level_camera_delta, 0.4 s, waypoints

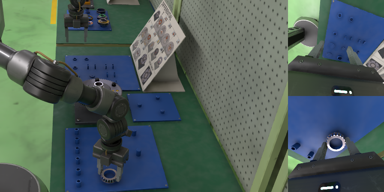R -33 963 961, 0 100 0, 92 0 -39, 59. L -252 826 1701, 0 100 0, 98 0 21, 75. Base. Camera 987, 5 55 83, 100 -9 0

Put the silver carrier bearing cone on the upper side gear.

R500408501500500500488 L500500500
